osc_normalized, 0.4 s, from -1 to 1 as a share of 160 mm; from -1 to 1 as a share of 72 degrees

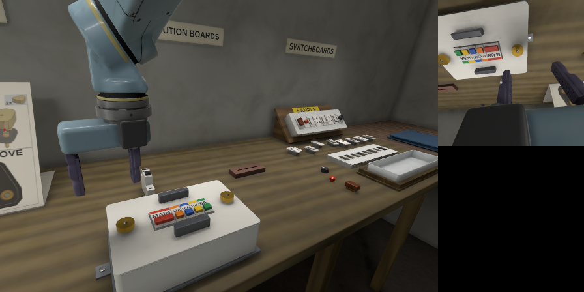R 423 203 169, 0 0 -100, -9 100 0, 62. Camera 106 238 333, 81 -48 -35, -49 -87 6

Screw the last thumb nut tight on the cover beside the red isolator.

[-0.003, 0.000, 0.221, 0.000, 0.000, 0.000, -1.00]
